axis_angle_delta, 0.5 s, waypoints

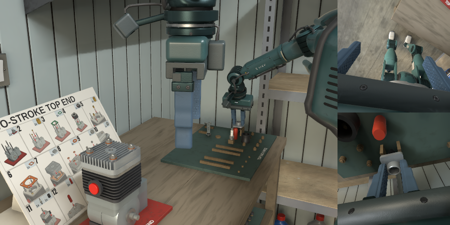R 255 -738 65, -9 -29 -95, 96 -29 0, 23. L 357 178 359, 0 0 -100, 0 -100 0, 110. Base. Camera 307 642 516, 16 -94 -29, -99 -17 0

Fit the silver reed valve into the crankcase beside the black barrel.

right position: 0.7 1.5 5.2; rotation: -0.12 0.06 -0.99 3.2; gripper: 1.7
left position: 0.0 0.0 0.0
base: 0.0 0.0 0.0
